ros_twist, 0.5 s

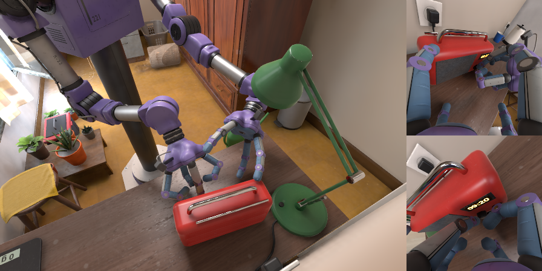R 666 -345 87, 64 -37 -67, -58 34 -75, 9, tips 0 6 175, 34 0 132, 0 34 132, -34 0 132. L 693 -229 128, -6 -91 -40, -38 -35 86, 195, tips 0 110 179, 111 0 178, 0 -110 179, -110 0 179. Camera 809 -562 650, -33 57 -75, 88 47 -3

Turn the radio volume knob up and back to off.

right_twist: {linear: {x: -0.024, y: -0.015, z: -0.041}, angular: {x: 0.00, y: 0.00, z: 0.00}}
right_gripper: {position: 0.014}
right_thumb: {thumb_x: 0.000, thumb_y: -0.015, thumb_z: 0.010}
right_index: {index_x: 0.000, index_y: 0.000, index_z: 0.000}
right_middle: {middle_x: 0.000, middle_y: 0.000, middle_z: 0.000}
right_ring: {ring_x: 0.000, ring_y: 0.000, ring_z: 0.000}
left_twist: {linear: {x: 0.001, y: 0.003, z: 0.000}, angular: {x: 0.00, y: 0.00, z: 0.00}}
left_gripper: {position: 0.195}
left_thumb: {thumb_x: 0.000, thumb_y: 0.000, thumb_z: 0.000}
left_index: {index_x: 0.000, index_y: 0.000, index_z: 0.000}
left_middle: {middle_x: 0.000, middle_y: 0.000, middle_z: 0.000}
left_ring: {ring_x: 0.000, ring_y: 0.000, ring_z: 0.000}
